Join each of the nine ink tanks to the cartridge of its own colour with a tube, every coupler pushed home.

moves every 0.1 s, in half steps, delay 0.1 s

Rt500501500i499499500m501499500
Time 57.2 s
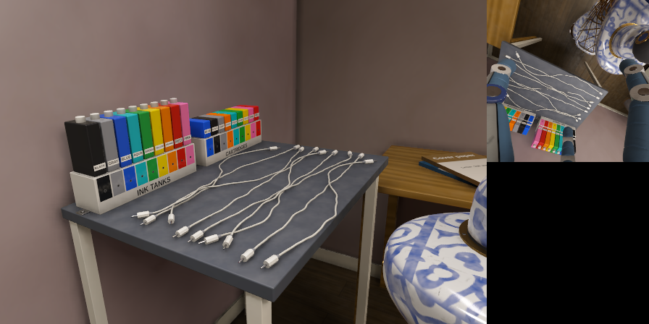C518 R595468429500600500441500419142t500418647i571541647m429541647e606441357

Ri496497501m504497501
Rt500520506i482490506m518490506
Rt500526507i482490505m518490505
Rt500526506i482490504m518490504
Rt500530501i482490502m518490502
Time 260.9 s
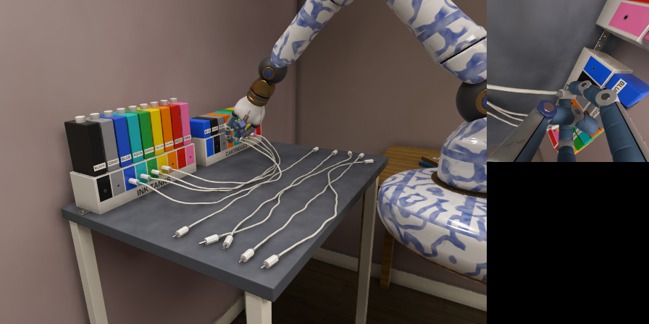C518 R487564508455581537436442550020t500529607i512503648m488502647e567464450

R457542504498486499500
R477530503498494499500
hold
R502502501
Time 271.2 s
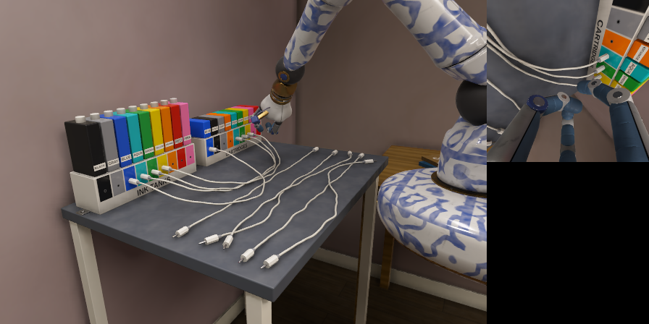C518 R518561520483576563481435574023t500512628i520512647m480511647e558462425

R558500533505538498500t500500499
R558500533506538500500e469530492
R556502532506538500500e471532497
R559502531505540498500e471536503
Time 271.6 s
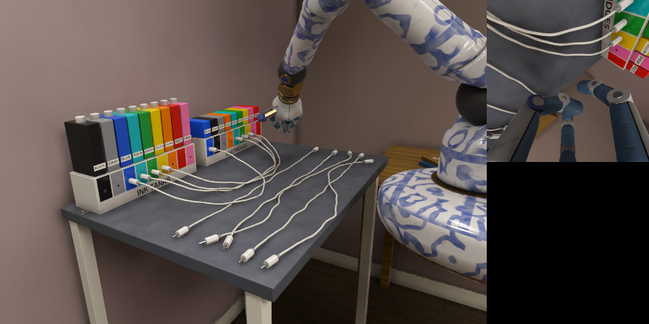C518 R533560528503573568505432573023t500513626i520512647m480511647e550469421

R559504531505538498500t500500501e469540507
R558506533505538498500e469542513
R558510533505538498500
R556514532505538498500t500499501
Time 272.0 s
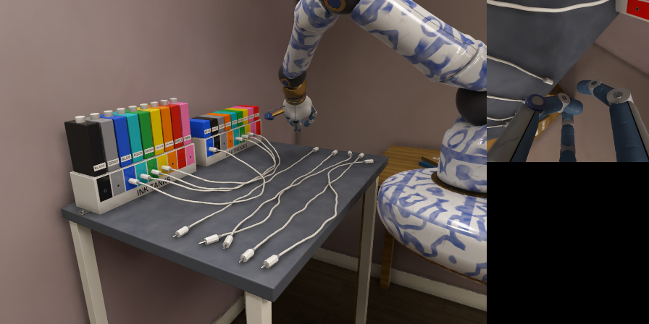C518 R546562534523571566524430567023t500513627i520512647m480511647e544478424

R551524528503532497500
R542534524503524497500t500499502
R524526514501514498500
R507508503500504500500
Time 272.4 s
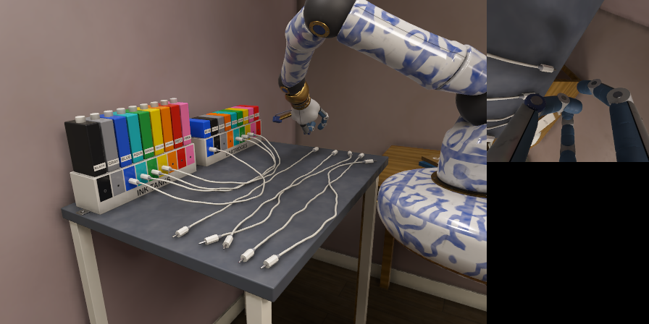C518 R556567540539569562536427558022t500511629i520512647m480511647e540486430

Rt500501498
Rt500501497
R499504502
R500522500
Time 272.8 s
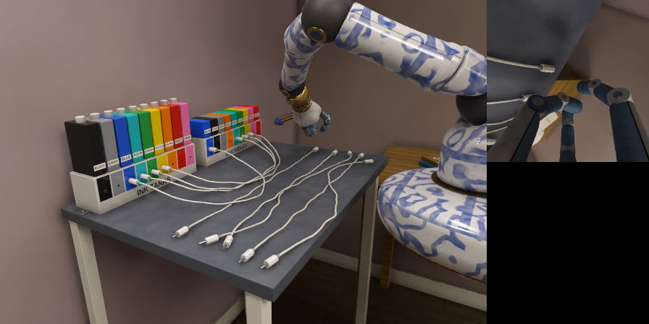C518 R557567540539569561537428558023t500512627i520512647m480511647e540486430

R503544499
R503560499
R503564499
R500554500
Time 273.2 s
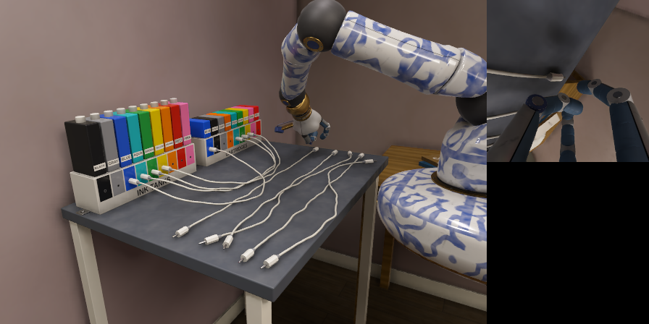C518 R557576540539569561537428558023t500512626i520512647m480511647e538491432

R500538500
R501520498t500500501
R501506498500500500500
Rt500498503
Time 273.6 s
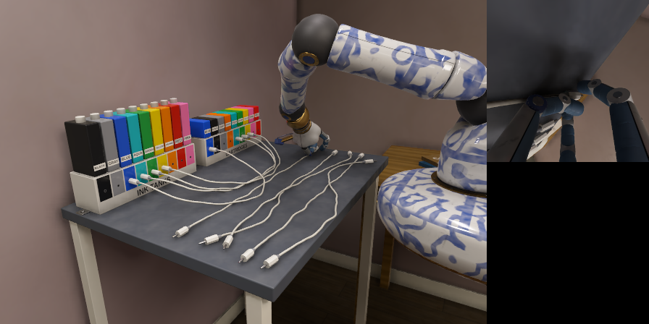C518 R557584540538569561537428558024t500514625i520512647m480511647e536497433

R502504501
Rt500497503
Rt500497503
Rt500498502
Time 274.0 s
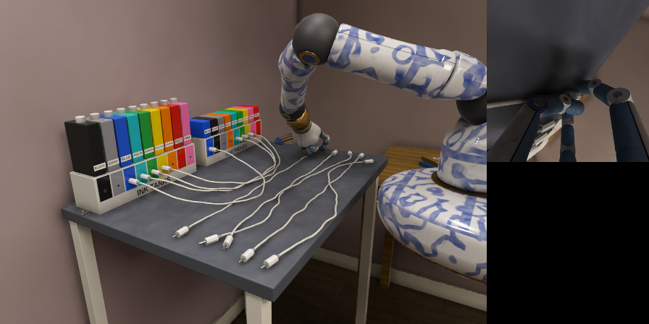C518 R557584540538570561537428559024t500514627i520512647m480511647e536497433

Rt500496500
Rt500490504i495497500m505497500
Rt500490504i491495500m508496501
Rt500490503i491495499m508495500
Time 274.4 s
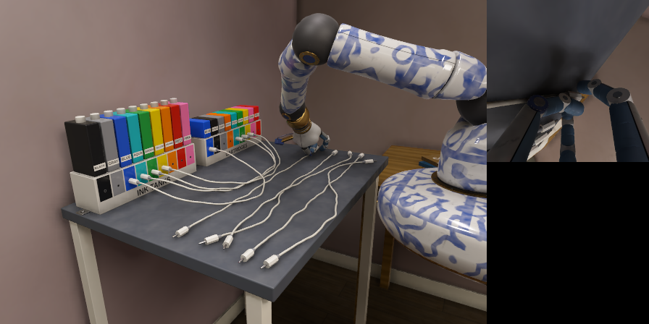C518 R557584540538569561537428559022t500513625i519511647m481511647e536497433

Rt500490503i490494497m510494498
Rt500491503i489493496m512494496
Rt500494501i489494496m513494495
Rt500497499i488495496m512495495
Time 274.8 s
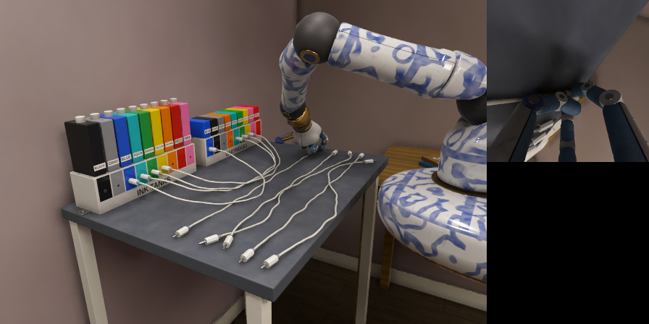C518 R557583540538570561538428559008t500509624i513506647m488506648e536496434

Rt500500497
Rt500502501
Rt500502504
hold
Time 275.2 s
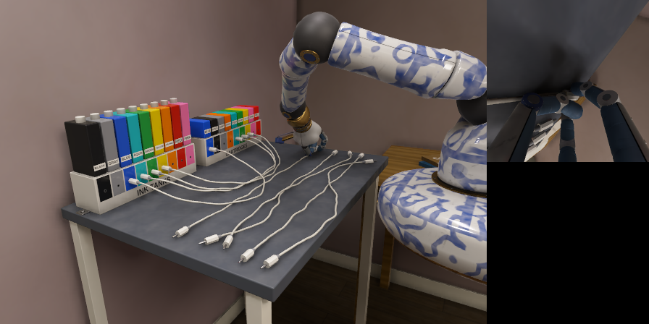C518 R557583540538570561537428559010t500512620i512507649m488506648e536496434

hold
hold
Rt500508492
Rt500515482
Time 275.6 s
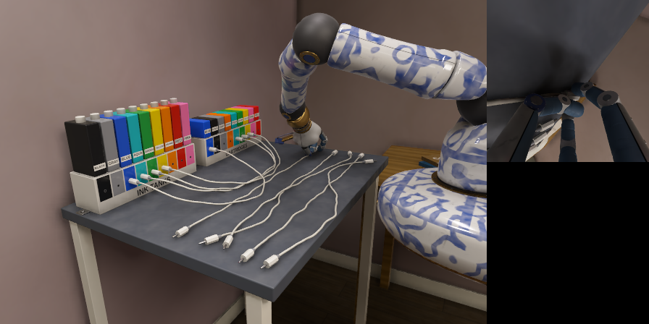C518 R557584540538569561537428558013t500515622i512508649m488507649e536496433

hold
Rt500506490
Rt500501495
Rt500500496
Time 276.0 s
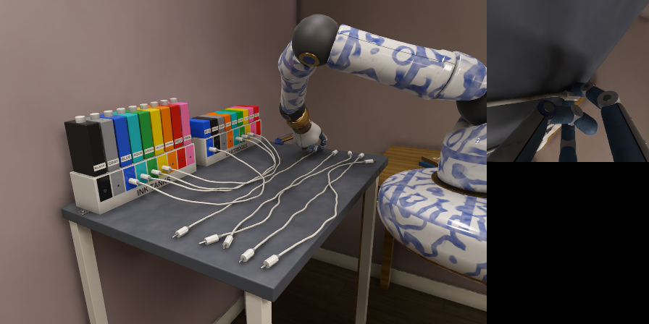C518 R557584540539569562537427558021t500527603i512508649m488507648e536497433

Rt500500496
hold
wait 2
R498482499497496501500
R496458498497488501500
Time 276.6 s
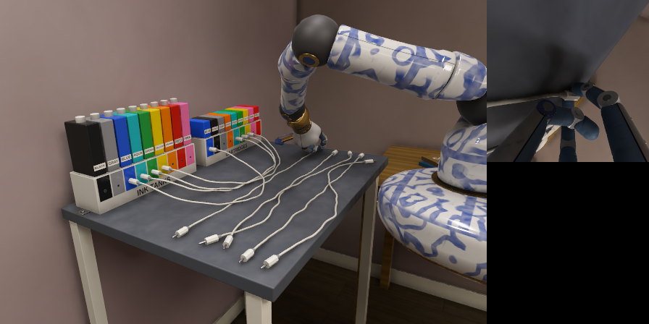C518 R557583540538569562536428559020t500527601i512505649m488505648e536496432

R490442498497478501500
R483442495497470501500i489499496m512498495
R474448494495466502500m512499495
R469454492495464502500t500501501
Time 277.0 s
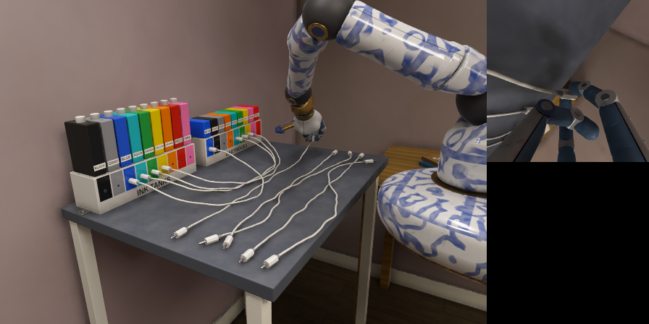C518 R554572539526570566526429565019t500527601i512503648m488503648e541485431

R462462493496464500500t500501502
R456472491496464500500
R454478492496464500500
R452482491496464500500
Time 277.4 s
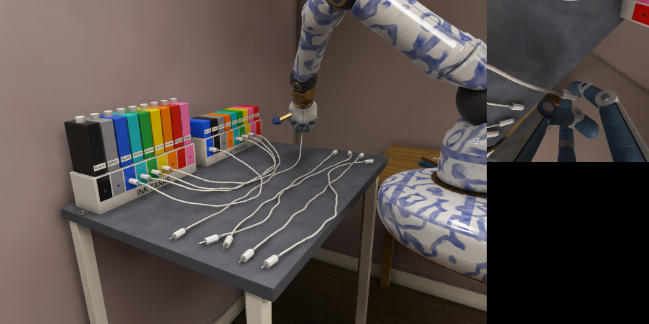C518 R543564537506573568505432573020t500528603i512503648m488503648e552469431

R450486490496464500500
R448490489493462501500
R448492489493462501500
R448492489496464500500
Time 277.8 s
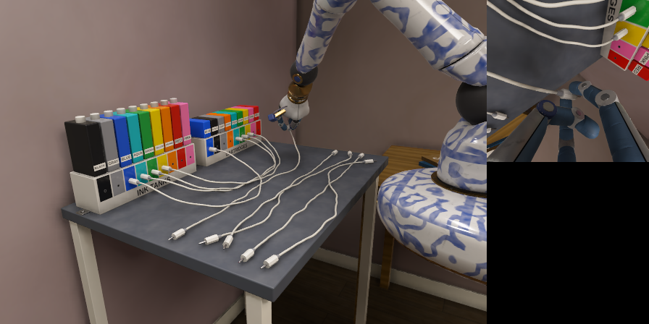C518 R532562535488576564485435574020t500529603i512503648m488503648e561462436

R448496489496464500500
R448498489494464500500
R447498491494464498500
R445500491494462498500
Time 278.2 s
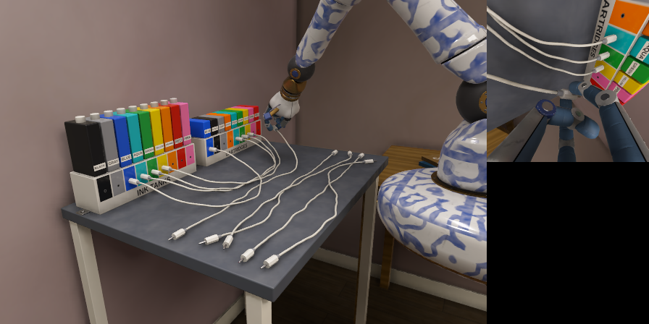C518 R520561533473578557465437569020t500528603i512503648m488503648e569459445

R447502491496462498500
R449504492496464500500
R447510491494464498500
R448514496494462498500
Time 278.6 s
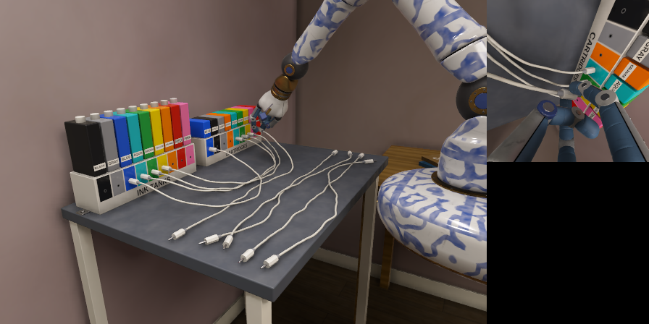C518 R509562531462579547449439560020t500529603i512503648m488503648e575460453

R448522500494462498500
R449528503496466498500
R455536505498476499500
R465542507498486499500
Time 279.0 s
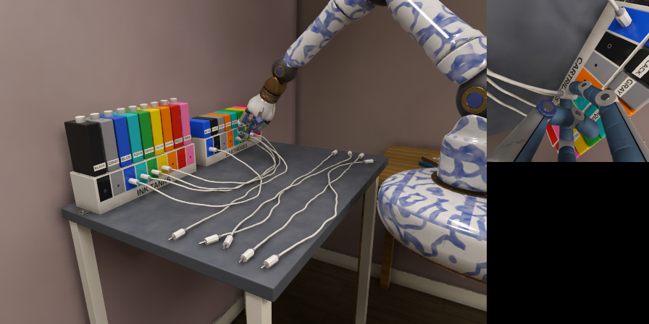C518 R497567531453582534432442546020t500529603i512503648m488503648e580470470

R481528505
R495512502499498502500
hold
hold
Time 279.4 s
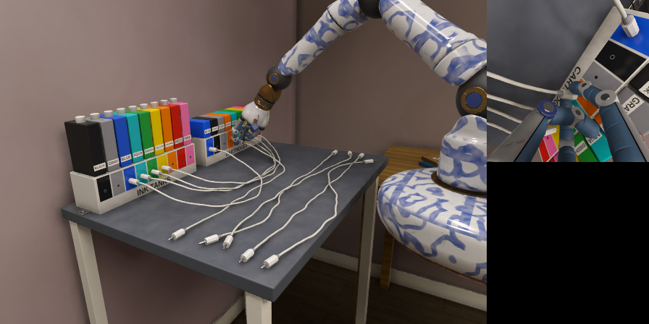C518 R495571531452582532431442544020t500528603i512503648m488503648e579474473

R494500504495496491500
R489500506491494485500
R488502508494496489500
R489500506
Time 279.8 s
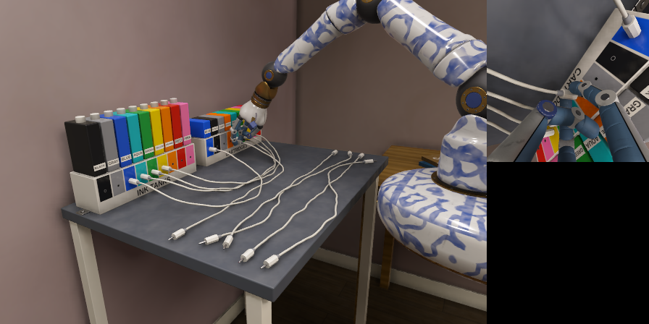C518 R493571532457586527426449544020t500529603i512503648m488503648e578477475

R491500507
R491498507
R494500504
hold
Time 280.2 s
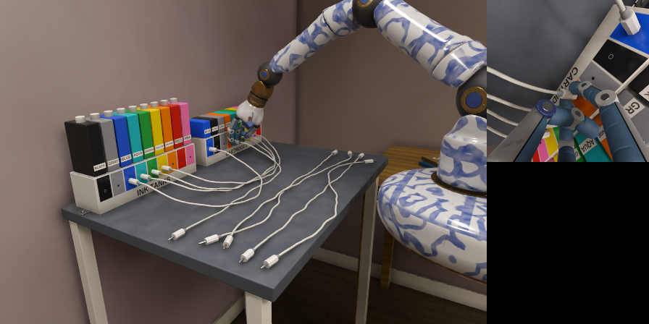C518 R491571533457586527426449544020t500528603i512503648m488503648e577479476

hold
hold
R497498503
R493498506
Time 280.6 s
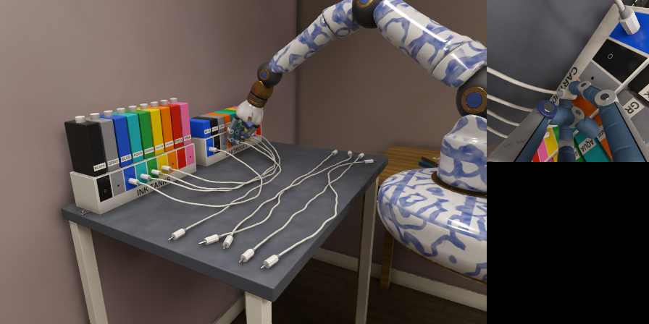C518 R491571534457586527426449544019t500529603i512502648m488502648e577479476

R491500505
R491500505
hold
hold
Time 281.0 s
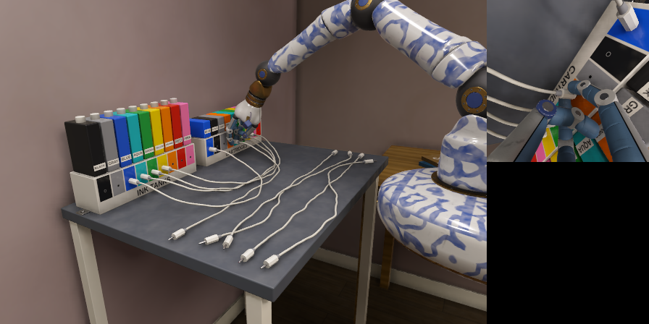C518 R490571534457586527426449544019t500529603i513501648m488501647e576480476

R497500501
hold
Ri508505500m493504500
Rt500499498i507504500
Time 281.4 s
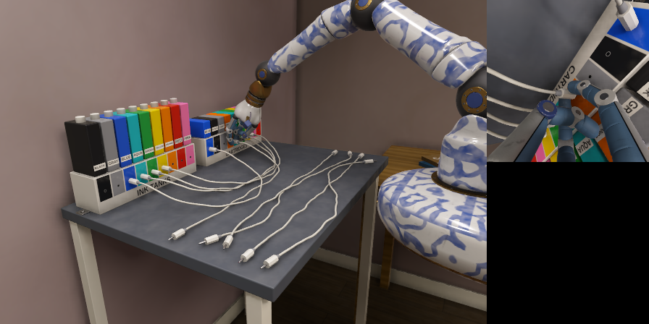C518 R490571534457586527426449544019t500528603i513501648m488501647e576480476

Rt500499497i507504499m493505499
Ri507506500m493506500
Ri503505499m496506500
Ri500504500m497507501
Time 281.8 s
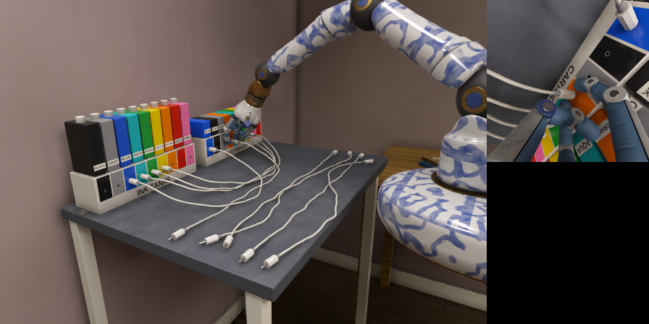C518 R490571535457586527426449544031t500527600i521507647m480506646e576480476

Rt500500501m497510501
Rt500501502m497512502
Ri498501500m497513502
Rt500501502i499500500m497514503
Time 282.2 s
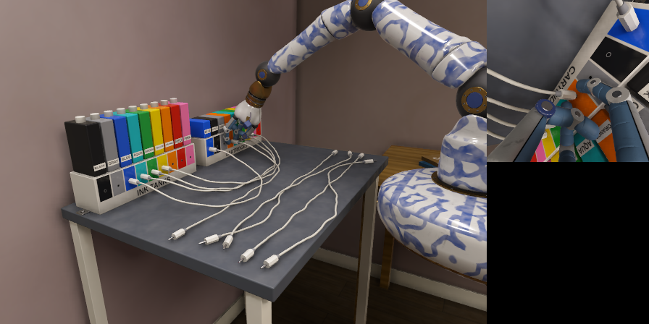C518 R490572534457586527426449545032t500528601i520510647m480509646e576480476

Rt500500501
Rm498513503
hold
R497498501m497512503
R518500488505502509500m497511503
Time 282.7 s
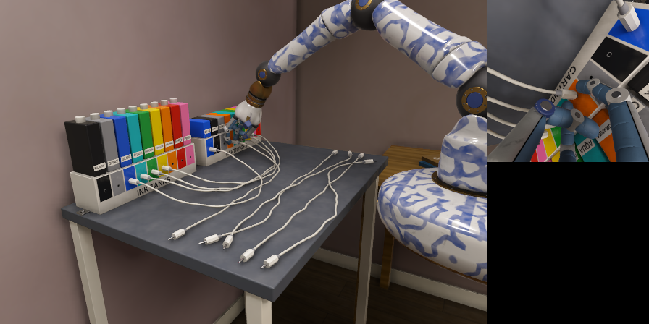C518 R490572534457586527426449545032t500528602i519510647m480510647e576480476

R536504476509504515500m496510502
R533502479m497503500
Ri500501500m501494498
R502502501500500500500m503492498
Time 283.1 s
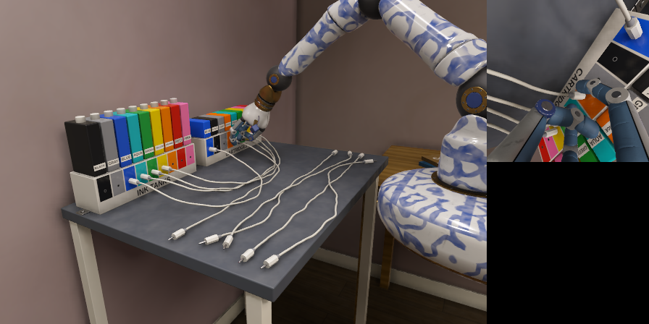C518 R495572531452582532431443544037t500528602i519510647m477519649e580474473

Rm503493498
hold
Ri492496500m507495499
Ri491495499m509495500
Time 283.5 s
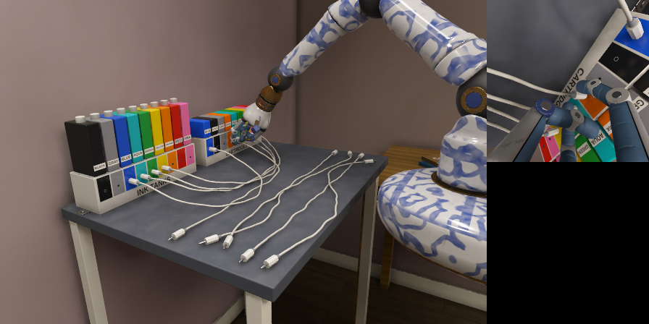C518 R495572531452582532431443544032t500528602i519511647m480511647e580474473

Ri490495498m509495499
Ri490494497m510494498
Rm509495497
Ri492496497m509495497
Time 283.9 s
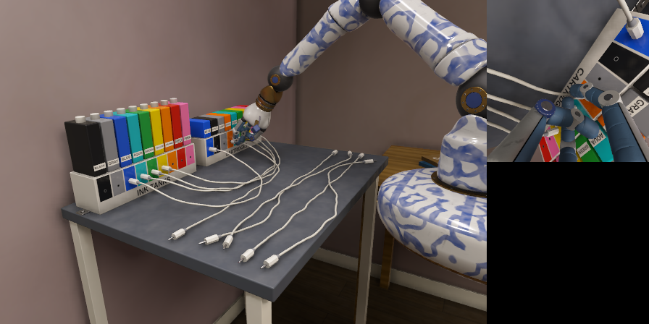C518 R495572531452582532431443544018t500528602i509505646m489506646e580474473

Ri489495495m513494494
R501500498t500500499i487495494m514494493
Rt500500498i485495492m516495490
Ri483495490m517496490
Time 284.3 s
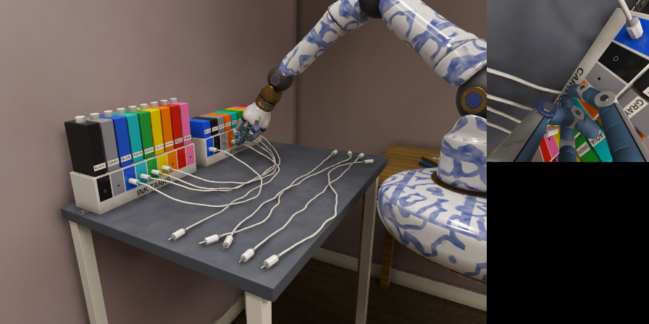C518 R495572531452582532431443544014t500528602i507503646m492503646e579474473

Ri482496490m518497490
Rt500500501i482497490
hold
R500500500
R491498507
R480494511
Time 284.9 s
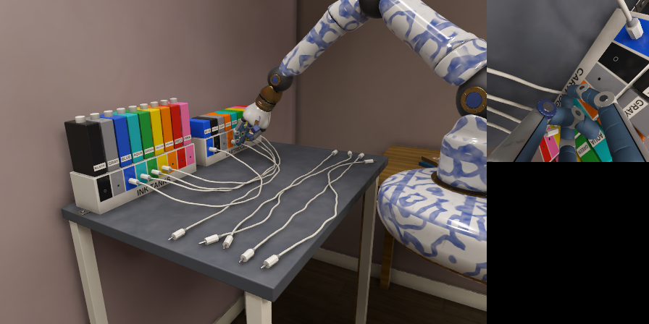C518 R495572531452582532431443544013t500528602i507502646m492503646e579474473

R474494515
R471494518t500499498i494506498m507506498
R468494519i493511499m508510499
R467496521t500500499i495512500m506511500
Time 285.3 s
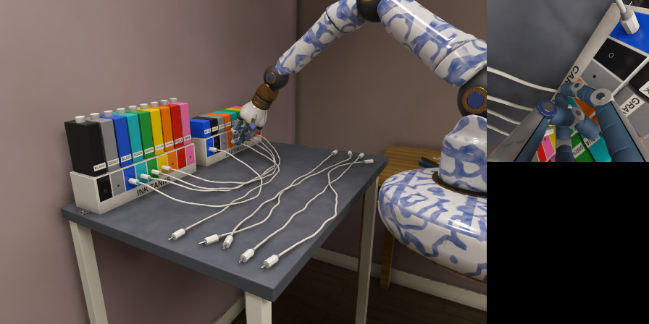C518 R492571533453583531430444545017t500528600i508492642m492492642e577477474

R474500515501500503500t500500501i496513502m505512502
R475502513i497513504m502513504
R478506512t500500502i498514506m501514506
R483508510
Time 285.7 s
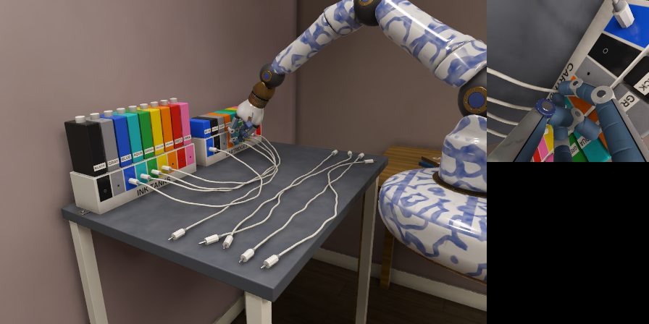C518 R490570534453583531430444545022t500528601i509488640m492488640e577478475

R496508500
R510506491
R522508483
R527508481t500500498i493511500m507511500
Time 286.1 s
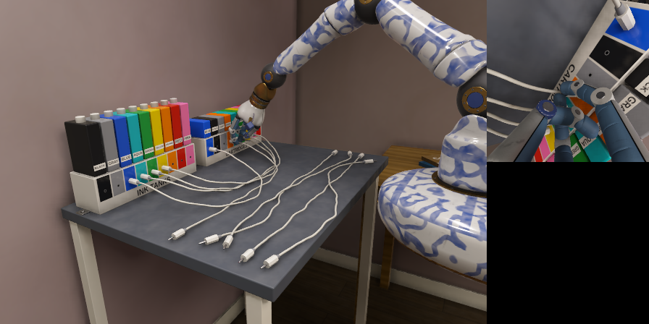C518 R492571533453582531431443544017t500528602i509494644m491494644e578476474

R521506487i489509496m511509496
Ri486506493m515506493
Ri485500492m517499491
Rt500500501i484493490m518495490
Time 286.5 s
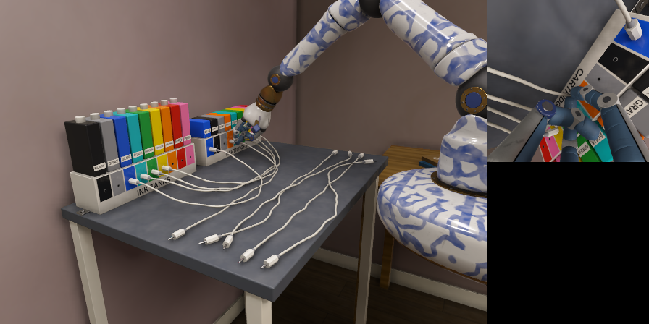C518 R495572531452582532431443544019t500528600i507509647m492510647e580473473

Rt500500502i486490490
hold
Rt500491518i507505499m493505499
Rt500487522i505508499m493505499
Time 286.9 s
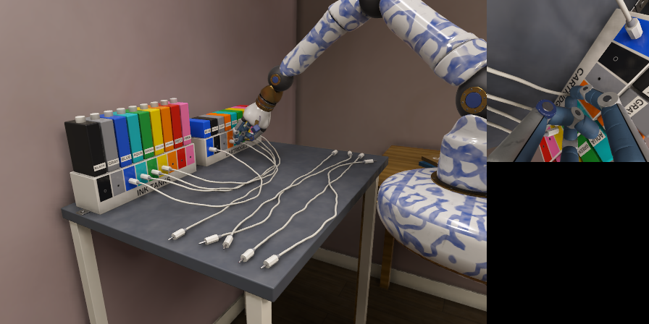C518 R495572531452582532431443544017t500528603i508507646m493509647e580473473

Rt500487519i504509499m493505499
Rt500491510i509506501m490504501
Rt500496505i508500501m493500501
Rt500498503i506497501m495498501
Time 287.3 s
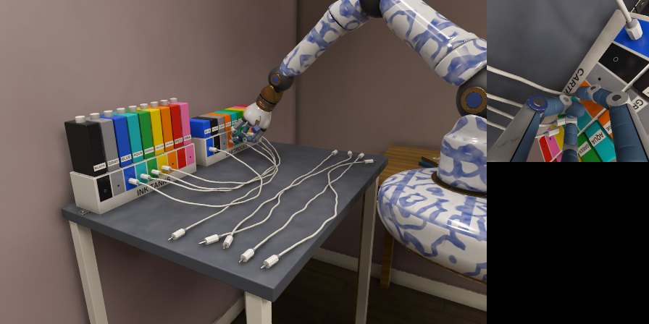C518 R496572531452582532431443544022t500513626i516516645m483515646e580473473

Rt500499502i502496501
Rt500499502m499498500
hold
Rt500501498i500499500m500499500
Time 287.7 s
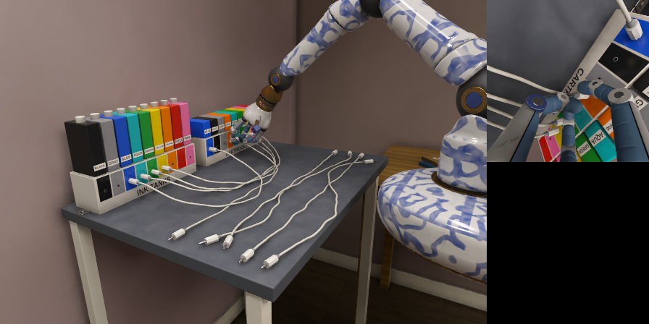C518 R496572531452582532431443544023t500512627i520512647m480512646e580473473

Rt500501497
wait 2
R508482480500498500500
R515466459500492500500
R510460433501482503500
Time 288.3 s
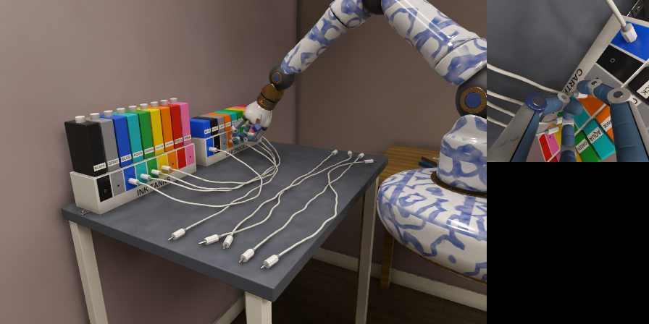C518 R497568526451582531430442542023t500512626i520512647m480512646e582469470

R500468416501472503500
R491476407500466504500
R485482405500464504500t500500501
R481488405500462504500
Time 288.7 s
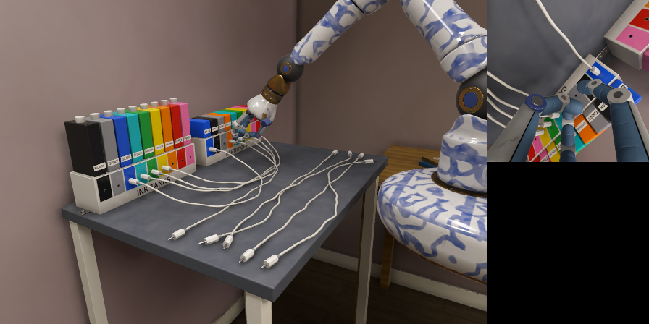C518 R496563507443580520424440525023t500512626i520511647m480512646e590463468

R477490404500462504500t500500501
R476492406500462504500t500500501
R476494406500462506500t500499502
R475498408498462506500t500499502
